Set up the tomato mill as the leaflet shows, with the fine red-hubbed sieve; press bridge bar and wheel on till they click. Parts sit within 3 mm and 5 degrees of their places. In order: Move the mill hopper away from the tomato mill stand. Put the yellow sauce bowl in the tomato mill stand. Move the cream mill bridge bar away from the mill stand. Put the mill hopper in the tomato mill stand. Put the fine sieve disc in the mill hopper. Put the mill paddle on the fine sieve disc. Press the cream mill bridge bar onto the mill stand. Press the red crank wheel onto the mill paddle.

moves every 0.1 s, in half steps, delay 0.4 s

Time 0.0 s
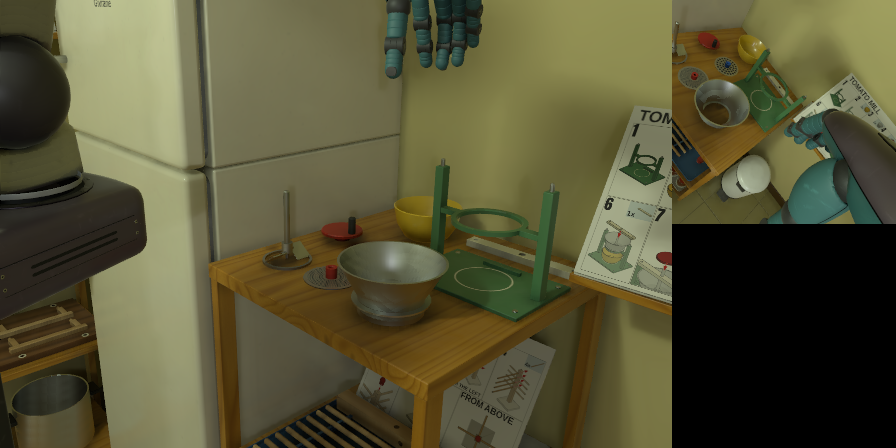C520 R517515407500600500543500590096t515488623i521606624m504606625r487607622l472604602e427439404

hold
R498500501 B496498502
B486494507
B472488515
B458483521
B449478526
B444476528
B445476528
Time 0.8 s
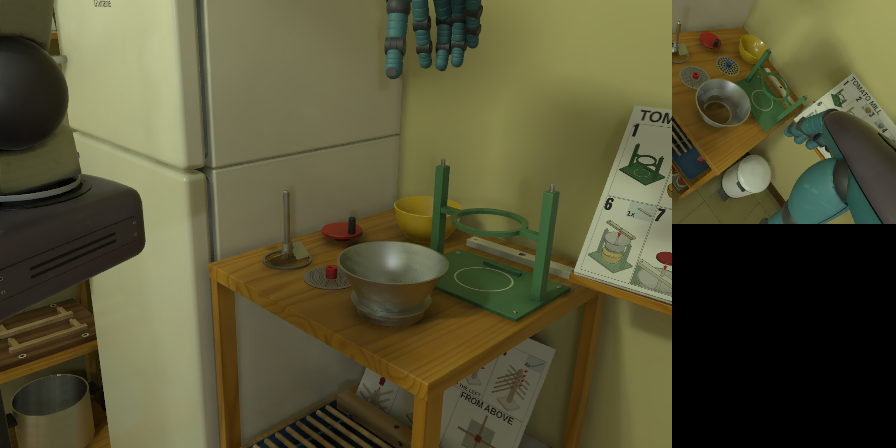C520 R517516406500600500541500591096t515488623i521606624m504606625r487607622l472604602e427439402

B449478526
B457481523
B469486517
B483493509
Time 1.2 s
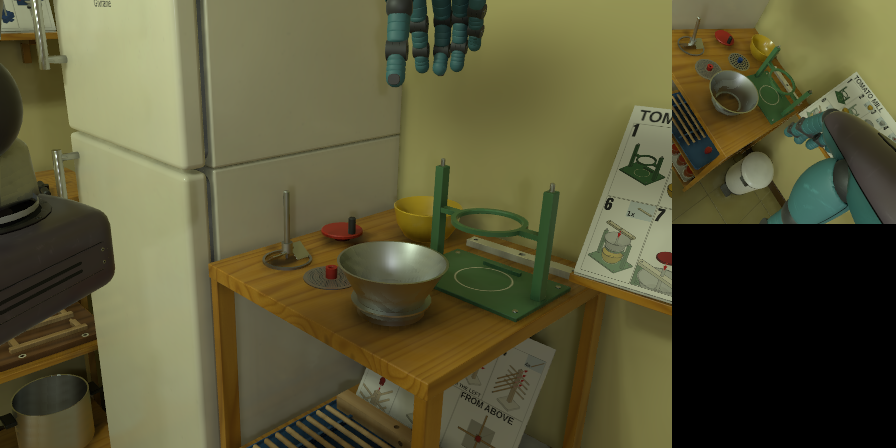C520 R515515390500600500535500594096t515488623i521606624m504606625r487607622l472604602e426439382

hold
hold
R497498503
hold
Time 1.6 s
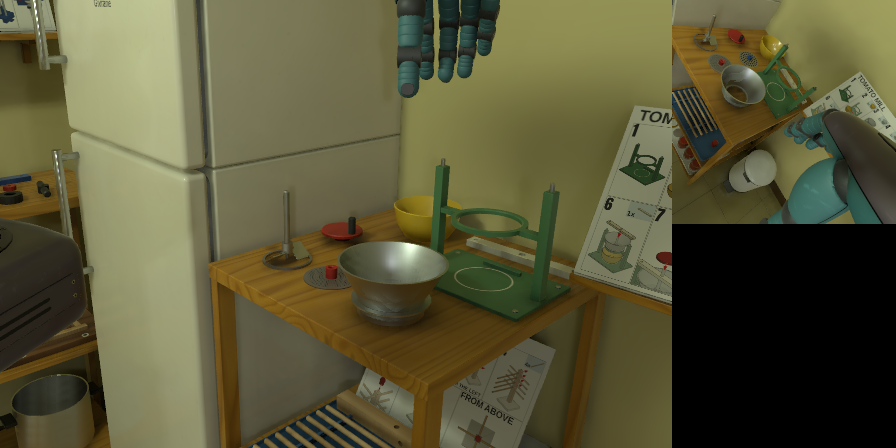C520 R515515377500600500529500596096t515488623i521606624m504606625r487607622l472604602e427439363

hold
hold
hold
hold
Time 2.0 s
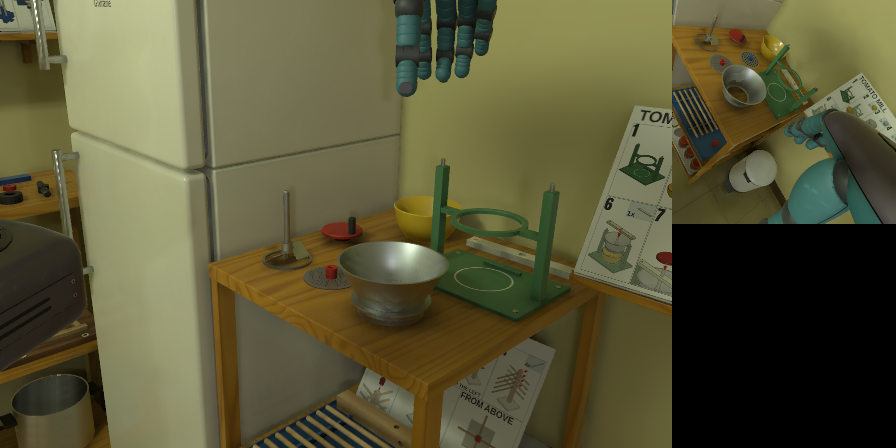C520 R515515379500600500529500596096t515488623i521606624m504606625r487607622l472604602e427439362

R498504514502506499500t500505501i500495501m500494500r500494500l500496502
R493510529503512497500t500512501i500488501m500488500r500488500l500491505
R492518556506522495500t500512501i500486501m500488500r500488500l500493504
R491524578507532492500t500512500i500489500m500488500r500488500l501494503
R491528598511538491500t500512500i500489500m500488500r500488500l501490503
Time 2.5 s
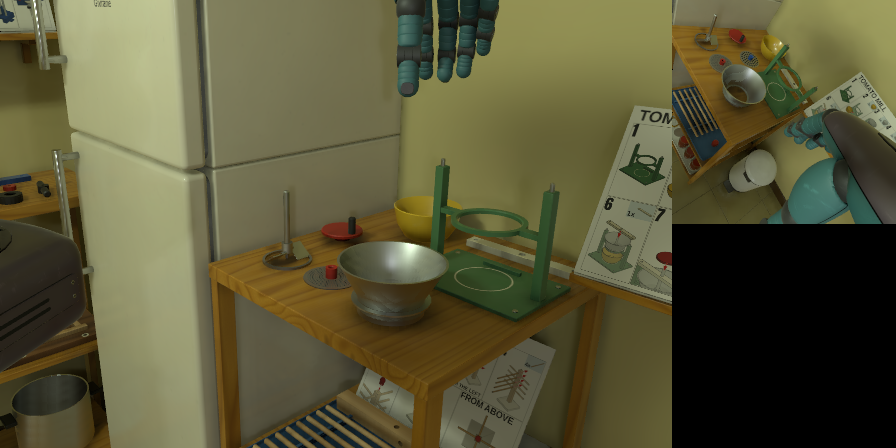C520 R515515378500600500529500596096t515488623i521606624m504606625r487607622l472604602e427439362

R492530609510544489500t500512500i500489500m500488500r500488500l500489502
R491530616512544488500t500512500i500489500m500488500r500488500l500487501
R491532618513546485500t500511500i500488500m500488500r500488500l500488500
R491534622512546484500t500509500i500493500m500489500r500490500l500489500
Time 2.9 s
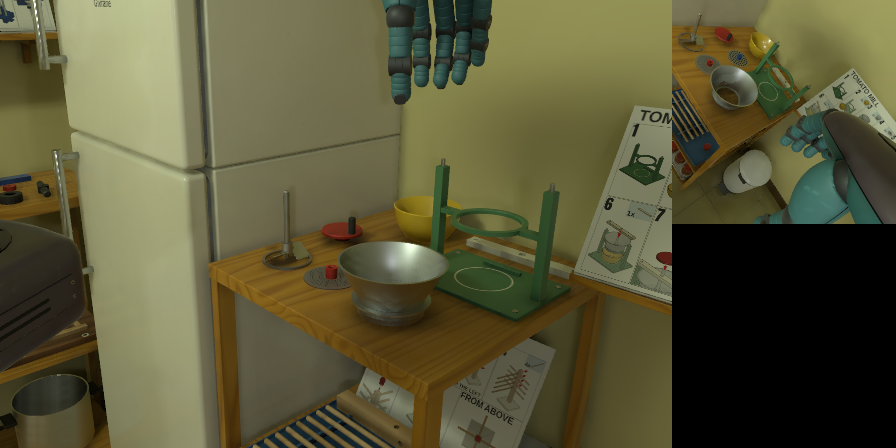C520 R515518385502600502538497593074t515502624i521590626m504592625r488592622l472595607e424439364

R491538622513546481500t500507500i500494500m500495500r500495500l500495500
R490544625513544481500t500503500m500497500r500497500l500497500
R488550626513542481500t500499500m500499500r500499500
R485558627514538478500t500506499i500495499m500497499
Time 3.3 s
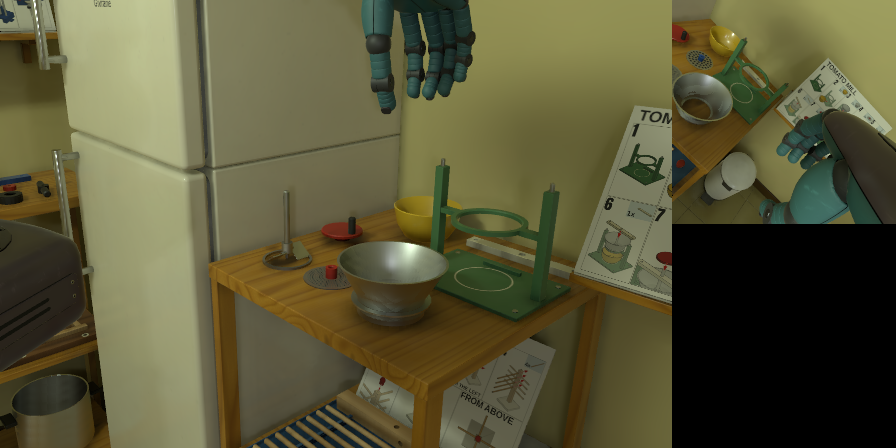C520 R514523403509599507558489581044t515517624i521576626m504576625r488576622l473579609e417438367

R480566625514534476500t500502500i500499500m500499500
R475574621514530476500i500501500
R470582614515524476500m500501500
R464594601514518476500
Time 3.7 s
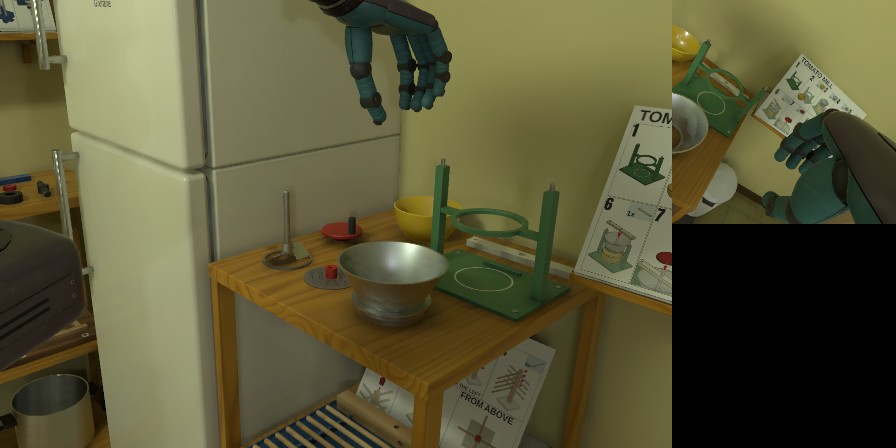C520 R513529423521597510574478563032t515522625i521570626m504570625r488570622l473573609e417438367

R460602592515514476500
R458610582515508476500
R457616574516502477500
R457620565514496478500
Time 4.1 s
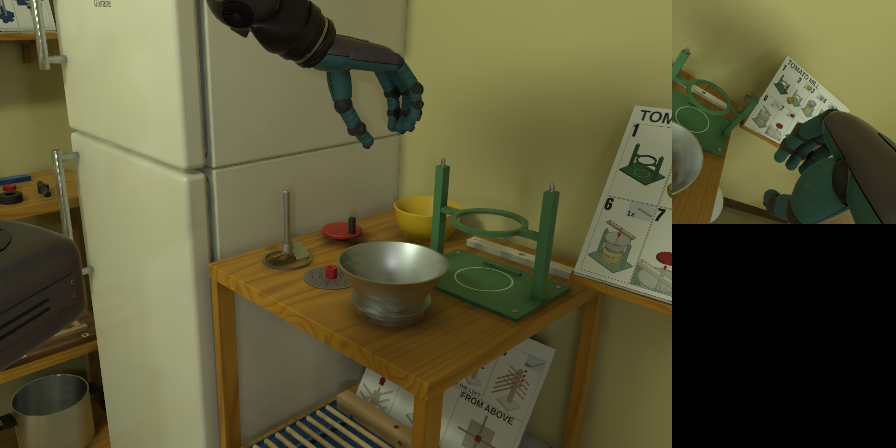C520 R511541442534593512580465548029t515525624i521569625m504569625r488570622l473572609e433440371

R458622558515492480500e608632618
R458626552516488482500e592642612
R460626548517484484500e574650607
R466620542515482485500e557642593
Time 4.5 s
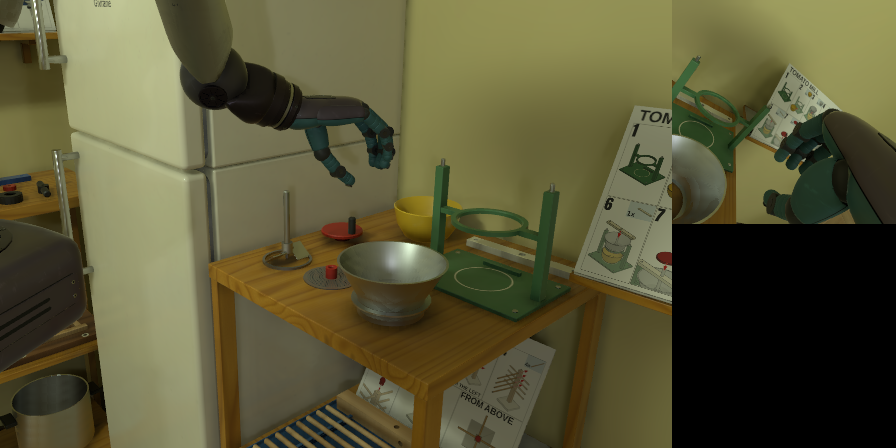C520 R505557456546587517578451540030t515525624i521569625m504569625r488570622l473572609e456452386

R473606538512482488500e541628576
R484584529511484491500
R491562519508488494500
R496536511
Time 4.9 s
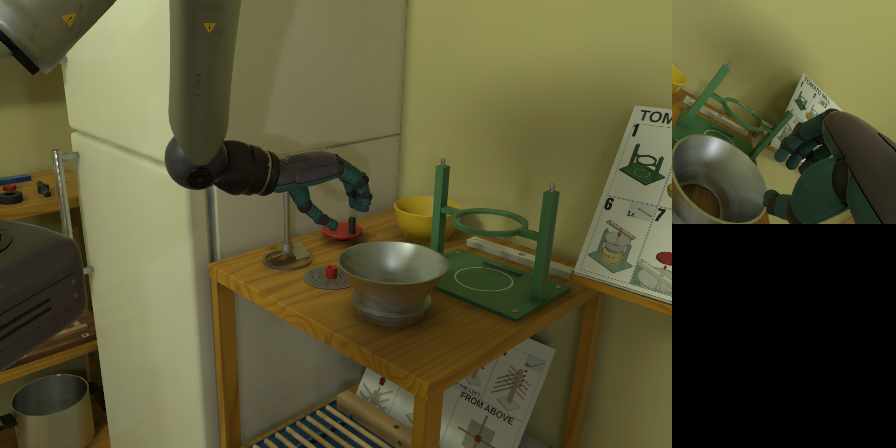C520 R500577466554580526570441539030t515525624i521569625m504569625r488570622l473572609e472473404

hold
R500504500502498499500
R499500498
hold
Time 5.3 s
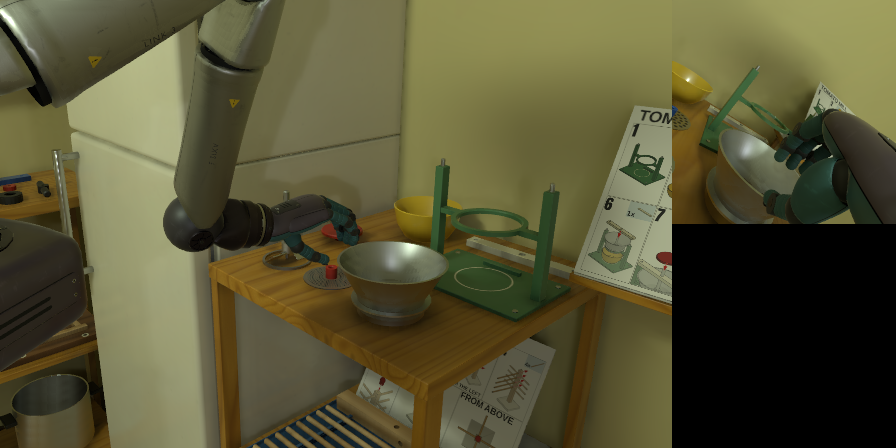C520 R497591472555575536563434541030t515525624i521569625m504569625r488570622l473572609e477491414

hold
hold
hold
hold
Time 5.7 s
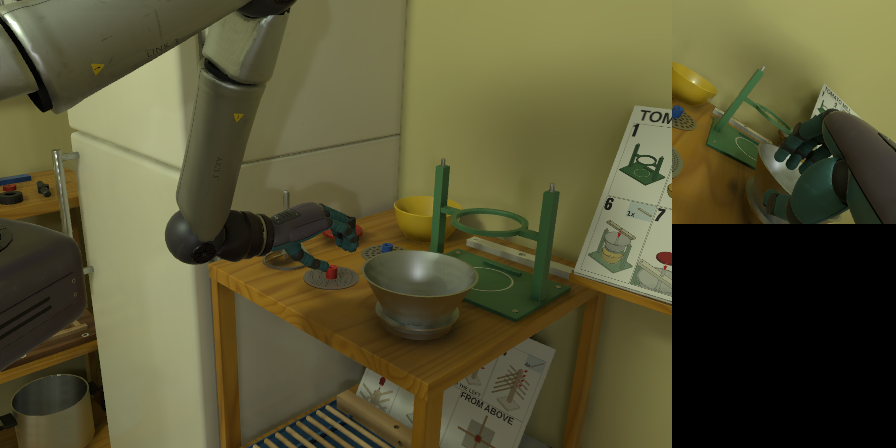C520 R496594473555574538561433542030t515525624i521569625m504569625r488570622l473572609e478494416

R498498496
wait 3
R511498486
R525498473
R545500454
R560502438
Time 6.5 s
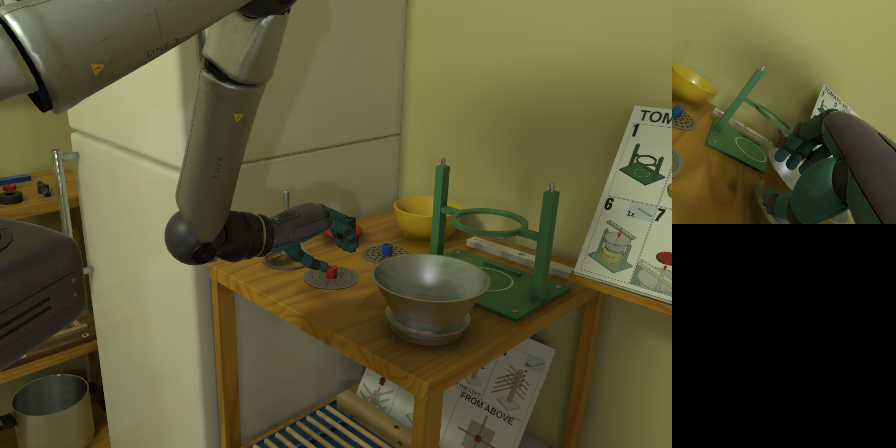C520 R496594473555574538562433542030t515525624i521569625m504569625r488570622l473572609e478494415

R568508432
R566514437e527504457
R555532462e525526473
R545550488e522546495
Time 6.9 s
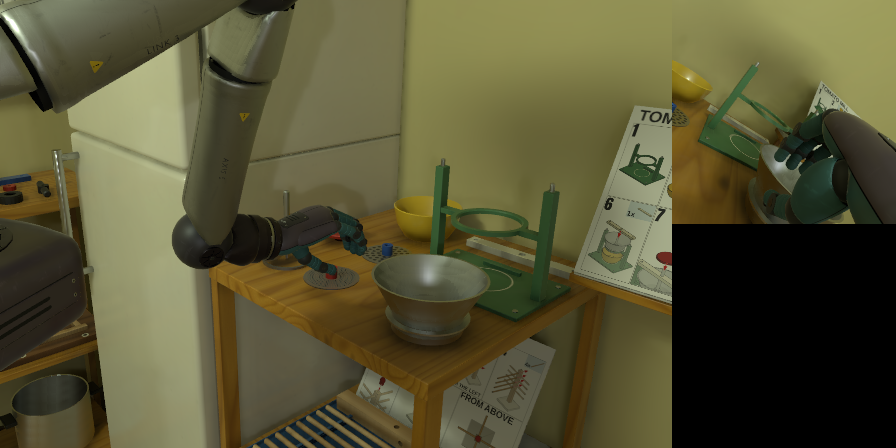C520 R500594469555574538561433542030t515525624i521569625m504569625r488570622l473572609e479493413

R537560510e519558507
R532562517e515560513
R524552514e513552510
R517540510
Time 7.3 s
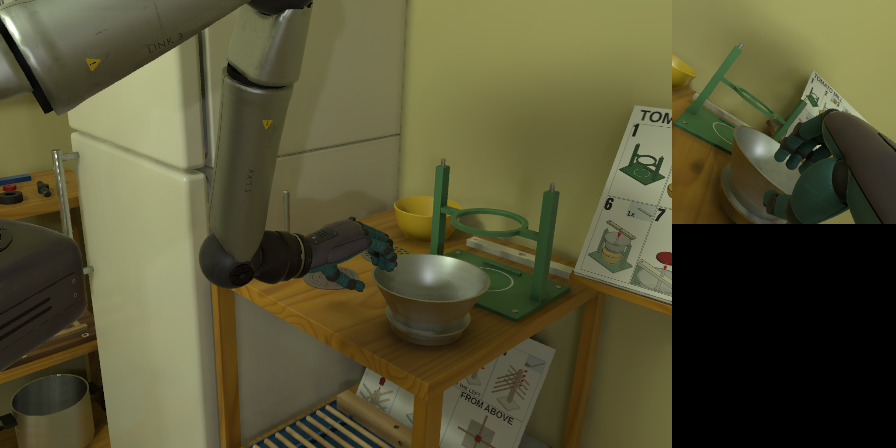C520 R511597460555574538562433542030t515525624i521569625m504569625r488570622l473572609e483493407

R511524506
hold
hold
Rt500505500i500495500m500496500r500495500l500495500
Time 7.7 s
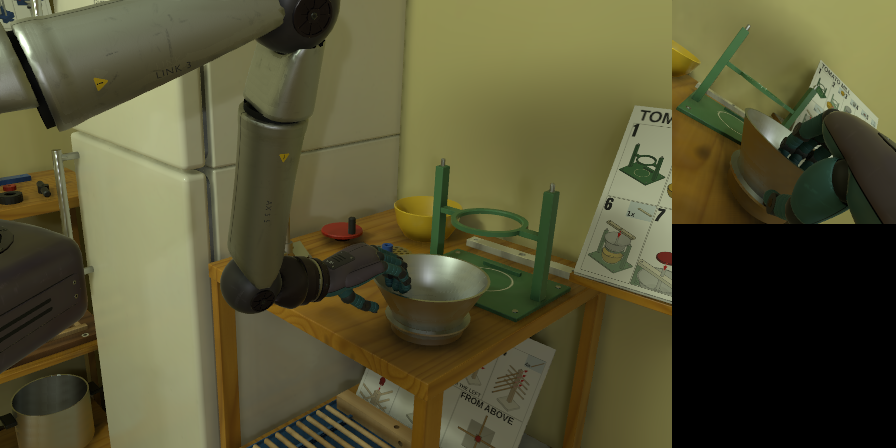C520 R516606463555574538562433542030t515525624i521569625m504569625r488570622l473572609e486502408

hold
Rt500505500i500494500m500496500r500495500l500495500
Rt500505500i500494500m500496500r500495500l500495500
Rt500504500i500494500m500496500r500495500l500495500
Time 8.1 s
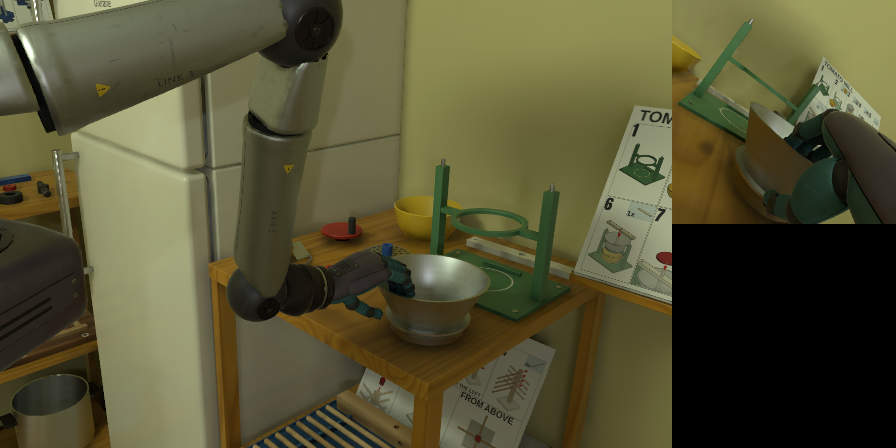C520 R517609463555574538562433542029t515525624i521569625m504569625r488570622l473572609e486505409

Rt500505500i500494500m500496500r500494500l500495500
Rt500505500i500494500m500496500r500494500l500495500
Rt500505500i500499500m500496501r500494500l500495500
Rt500505500m500495500r500494500l500495500
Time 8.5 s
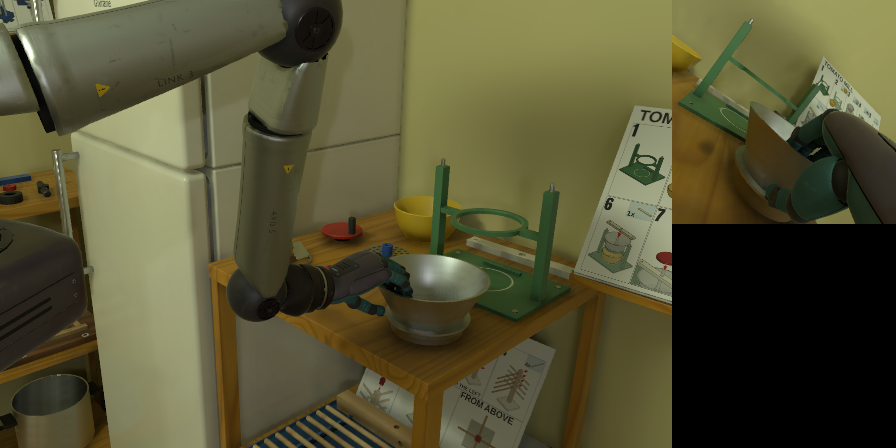C520 R517609463555574538562433542016t515532625i521561626m504563625r488563622l472565609e486505409

Rt500505500i500500499m500495500r500495500l500495500
R497496499t500505500m500494500l500498500
R497484499t500500499m500495500l501500500
R497470499t501518493i499490497m500497498r500497498l501498499
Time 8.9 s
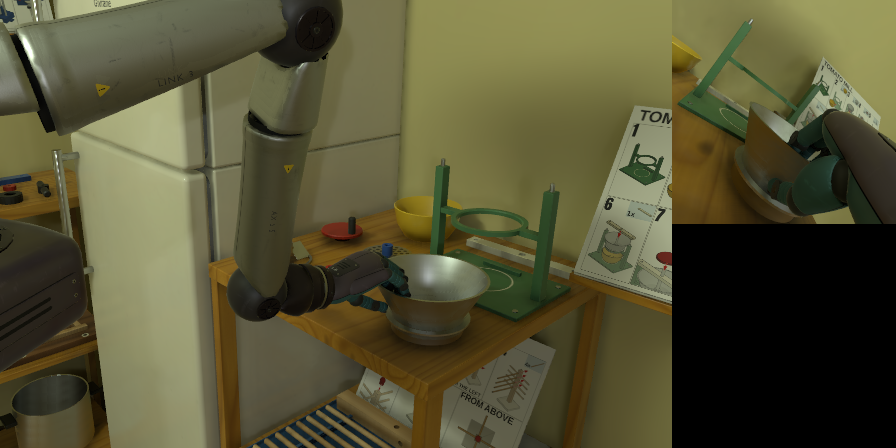C520 R517609463555574538562433542006t515537625i521558626m504558626r487555622l472558609e486505409

R497456499t504534482i499481492m501494495r501495498l500497499
R499454498t506544473i499476489m501491494r501494497
R499464498t504536480i499479491m500493496r501495498
Rt503533481l501498499
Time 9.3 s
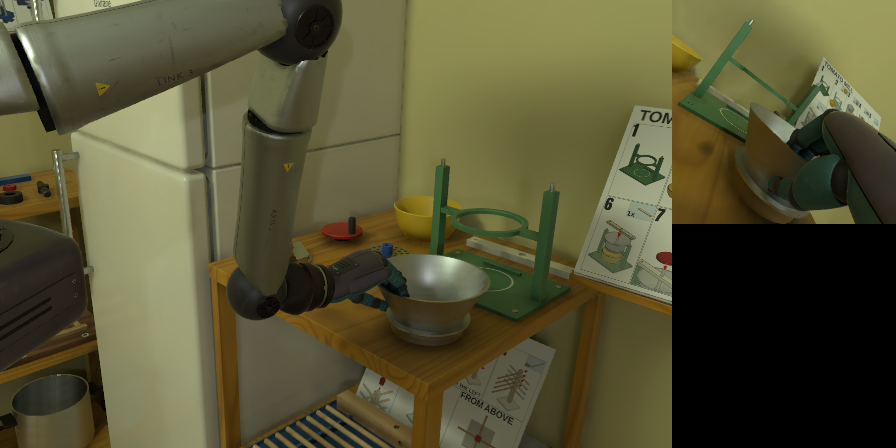C520 R517608463555574538562433542002t515539625i521558625m504552626r487552622l473557610e486504409

R497488499t502534479i502476489m500491495l500499500
Rt501536477i504473487m501491495r500499500
Rt499535478m501493496
Rt496535477l500499500
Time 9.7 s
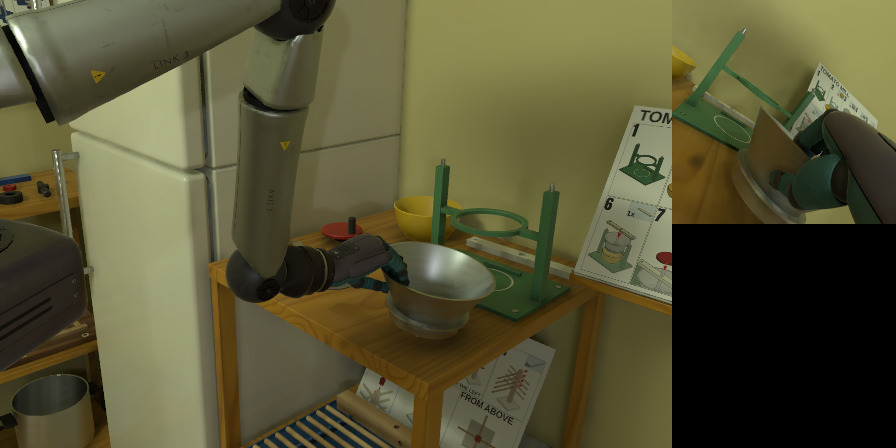C520 R517602463555575538562433542000t518545623i516557625m504552624r488548621l473554609e485498407

R498496495498500496500i500473486r500501500
R495494485498500495500
R491492469494502492500t495535477l500499500
R483494446487504486500t494535477r501497498
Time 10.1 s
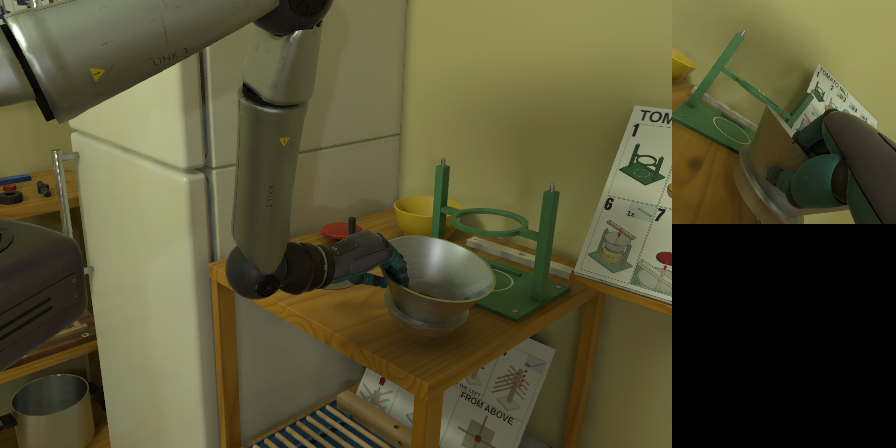C520 R517601463555575538562433542000t522546623i519558625m503550623r488547621l473553609e485497407

R476502427481504482500
R475516426478504481500t493535478r501495498l500499500
R479528435481502482500
R487534457485502487500t492535477r500496498e508540512
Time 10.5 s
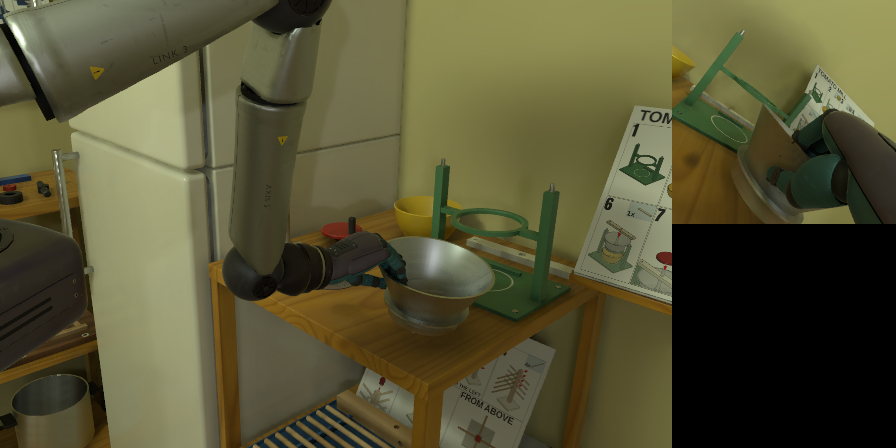C520 R516601461557574536561433543000t522546623i520558625m503550623r488549621l473552609e484497407

R492532477
R495528489t491535477r500498499
R498524495
hold
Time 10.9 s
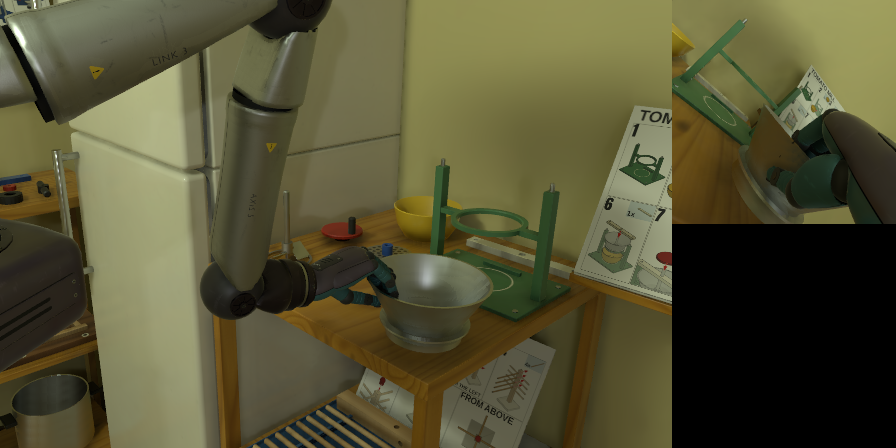C520 R513603450564572527555433549000t522546623i520558625m503550623r488547620l473551609e484498409

hold
hold
Rt490535477m501494497
hold
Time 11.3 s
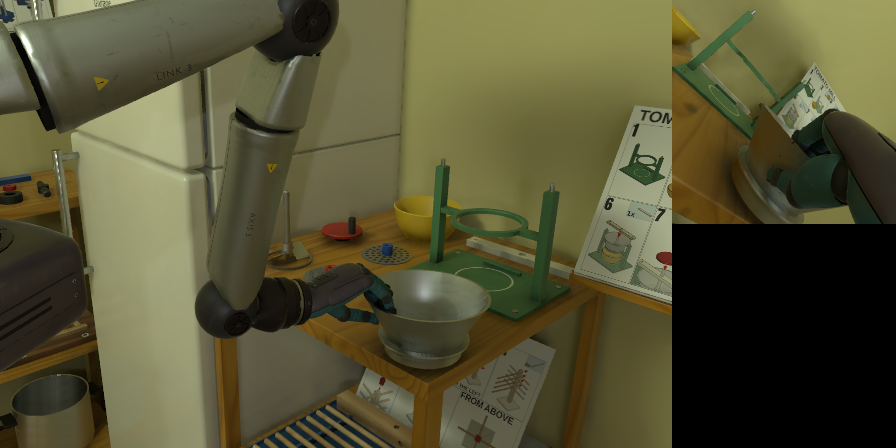C520 R513608448565572525554433551000t521546623i520558625m503550623r488548620l473551609e485504410

hold
R497500499t496518491i500485494m501497498r500499499
Rt501500500i500499500m500499500r500499500
Rt500498500i500502500m500502500r500502500l500502500
Rt499496500i500504500m499504500r500505500l500505500
Rt496488500i500510499m499511500r500512500l499513500
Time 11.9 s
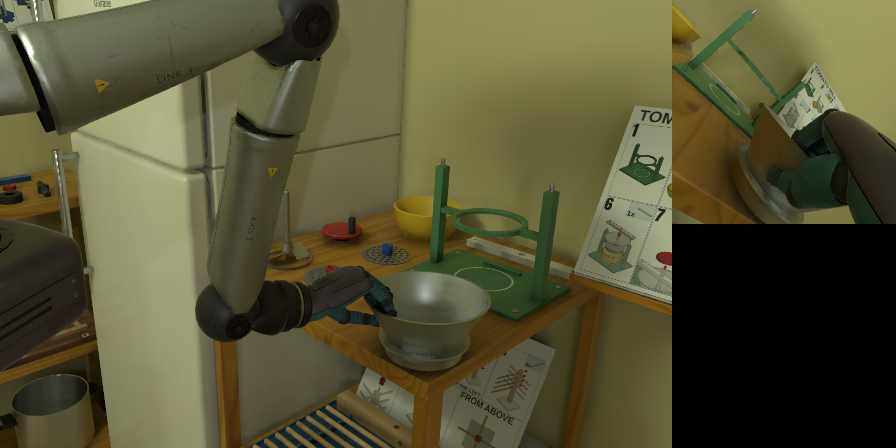C520 R513609448565571525554433551000t521546623i520558626m503551624r488548621l473551609e485505410

Rt494484500i501511499m500512501l500510500
Rt495488501i501506500r500511501l500508500
Rt497495501i501498500m501504501r500508501l500506500
R497490497t498497501i500497501m501504501r500507501l500506500
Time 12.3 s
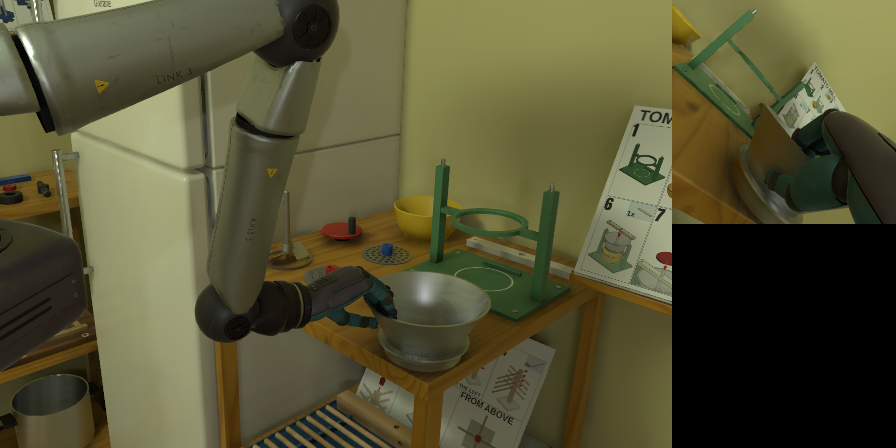C520 R513609448566571525554433551001t522542623i520562626m503554624r488551620l473555609e485505410

R493474494i500499500
R486450493m500502500
R480428489
R475414494500498500500
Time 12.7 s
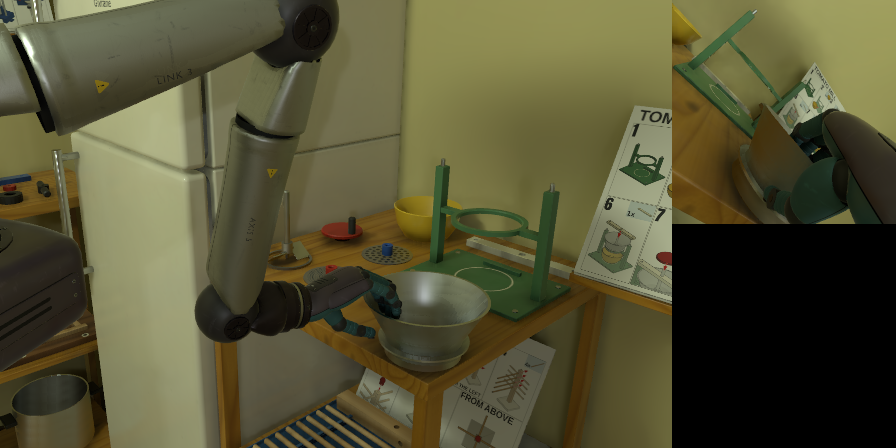C520 R513609448566571525554433551023t516528624i521568625m504565625r488565621l473567609e485505410

R475414498
R476424520500496500500e472426486
R479432551500494500500
R479438584500492500500
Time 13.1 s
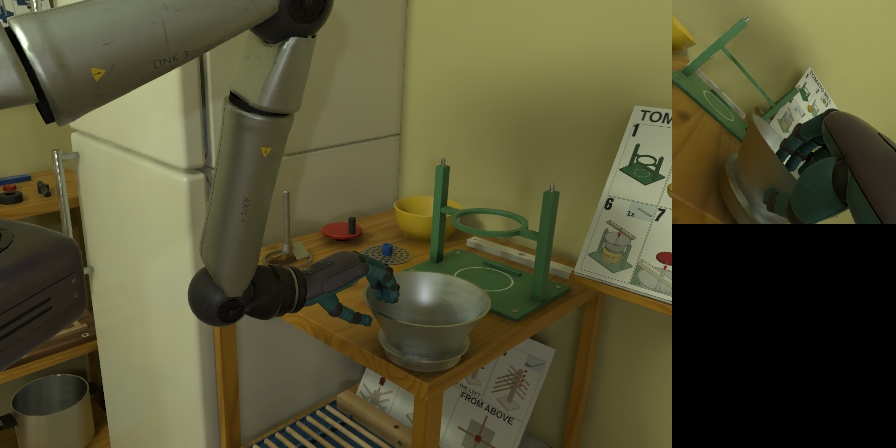C520 R511601447566571525554433551026t515526625i521568625m504567625r488567622l473569609e484500410

R478438608
R479438619
R479442619500502500500e456466529
R482452602500506500500e464478527
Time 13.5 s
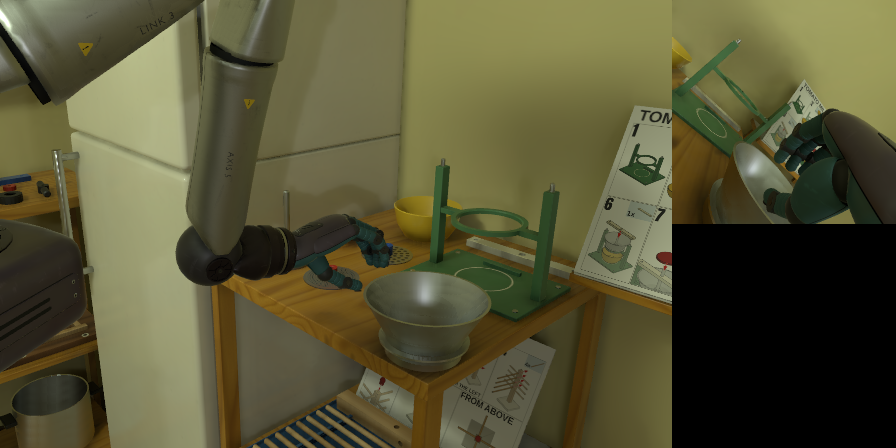C520 R507589451565571526553433552027t515526625i521568625m504567625r488567622l473569609e480487408

R486462581502508499500e473488523
R491476552
hold
R498492510
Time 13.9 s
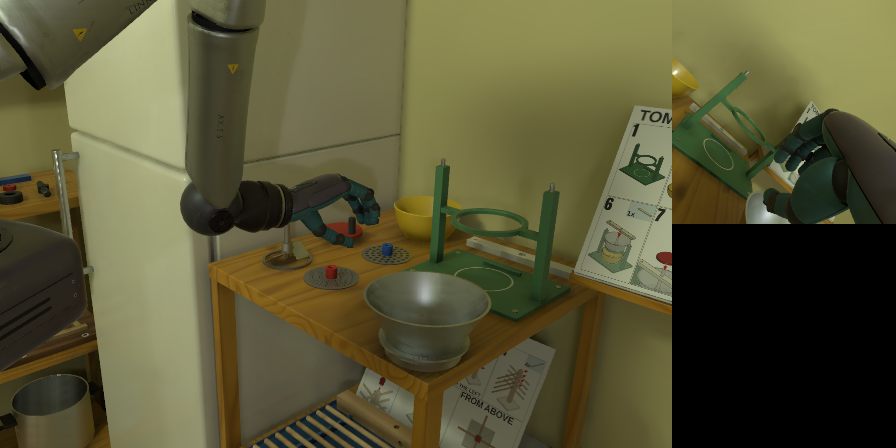C520 R505580470565571527552433553027t515526625i521568625m504567625r488568622l473569609e472480411

R499496503500500500500
hold
R499498498
hold
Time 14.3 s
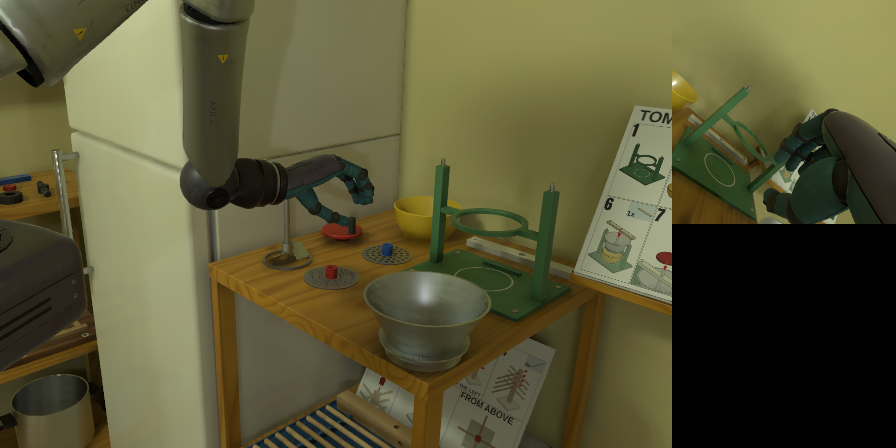C520 R503577478566571525554433551027t515526625i521568625m504567625r488568622l473569609e469478414

B504499500
B515497500
B531493500
B544490500
B550489501
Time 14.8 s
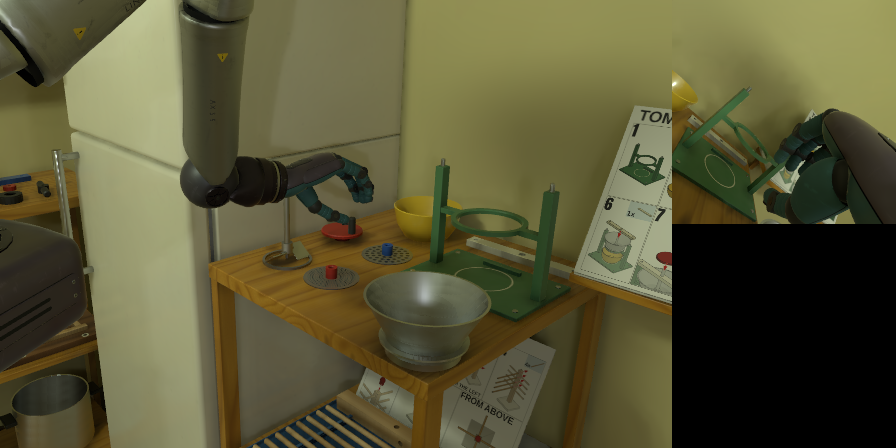C520 R503576479566571525554433551027t515526625i521568625m504567625r488568622l473569609e468478414

B548489501
B539491500
B525494500
hold
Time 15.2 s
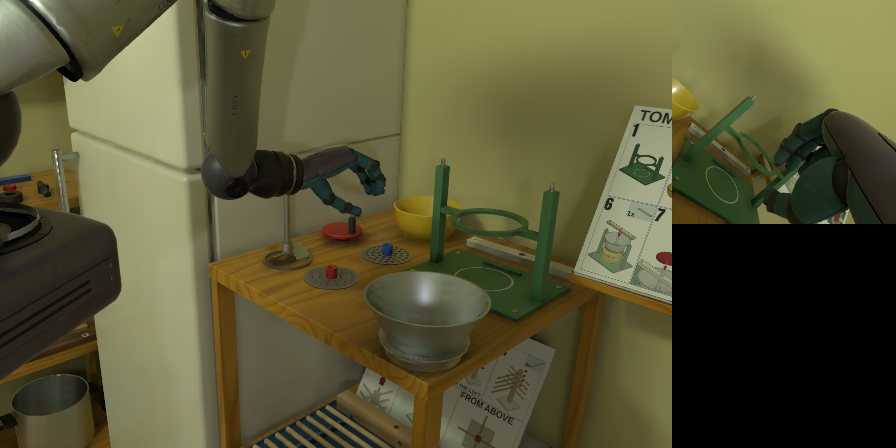C520 R510576490566571525554433551027t515526625i521568625m504567625r488568622l473569609e474478424

hold
hold
hold
hold
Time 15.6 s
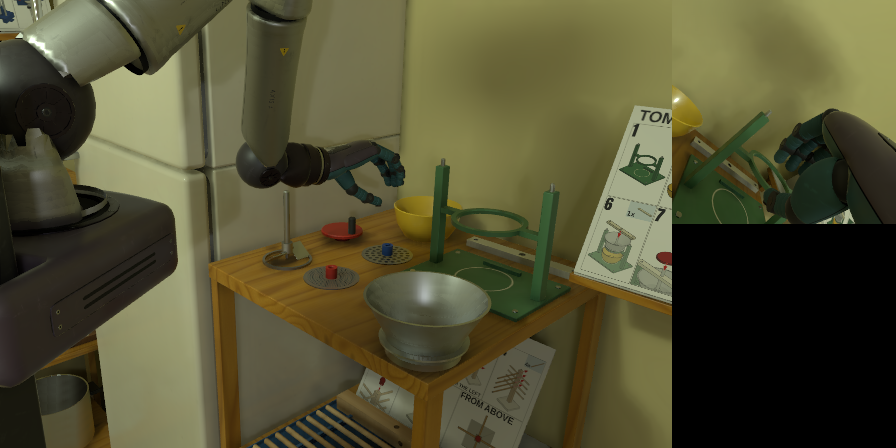C520 R518577504565571525554433551027t515526625i521568625m504567625r488568622l473569609e482478439

hold
hold
hold
R501498513501500502500t500499500m500501500r500501500l500501500
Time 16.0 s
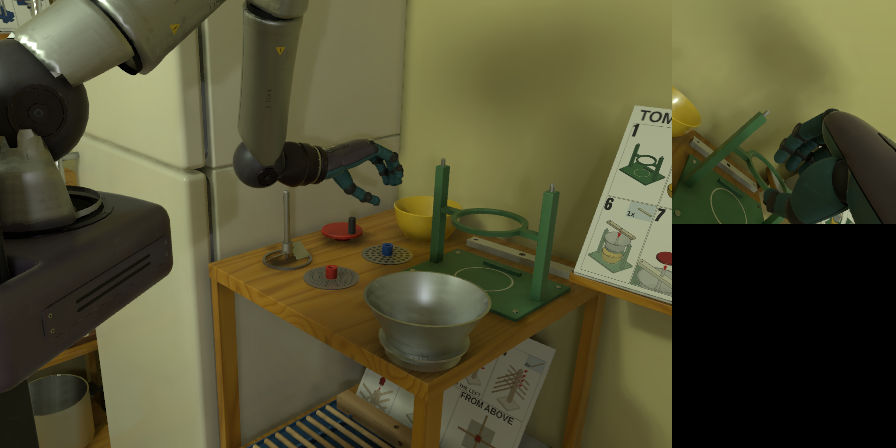C520 R517576503566571525554433551027t515526625i521568625m504567625r488568622l473569609e482478439

R505498531500500504500
R507496560501500506500r500501500
R508494582500500509500
R508490606499498513500
R509486623499496518500e493518523
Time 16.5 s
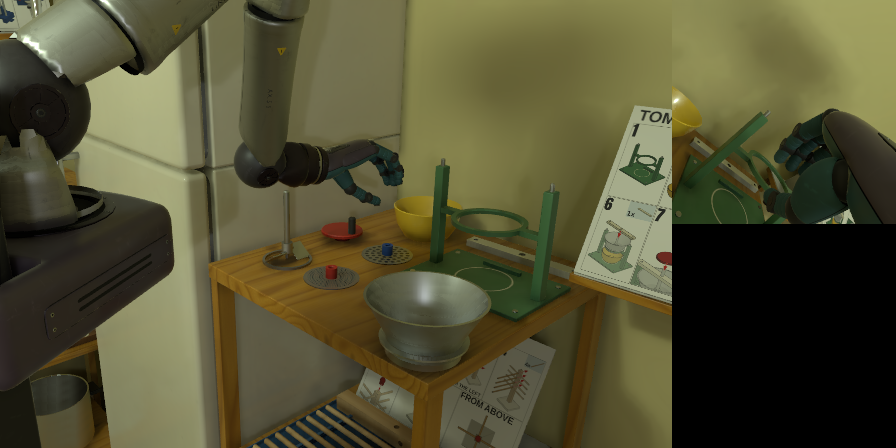C520 R517576504565571525554433551027t515526625i521568625m504568625r488568622l473570609e482478439

R513488632501494522500e497524523
R519492636502492523500e502536528
R527506633502490523500e506550532
R533524628502488523500e510566537
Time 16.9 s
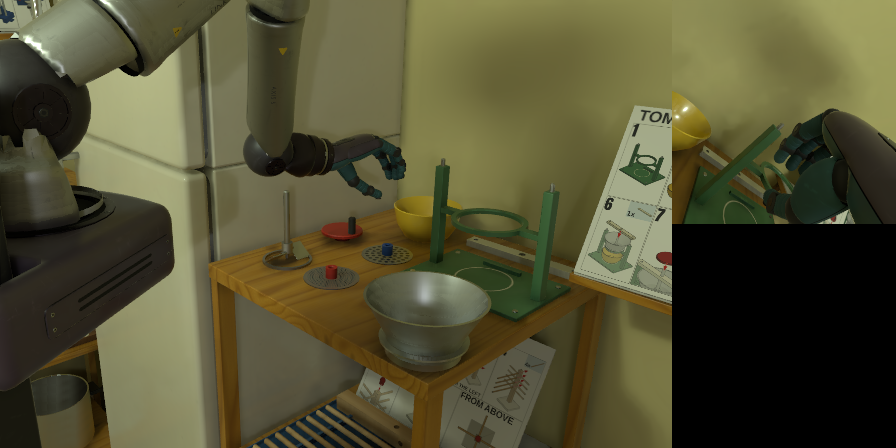C520 R518576515562574525557435551028t515525625i521568625m504568625r487569622l473570609e481479442

R537548617501486522500e514586542
R539568605501486522500
R536580585501486517500
R530582563502488514500
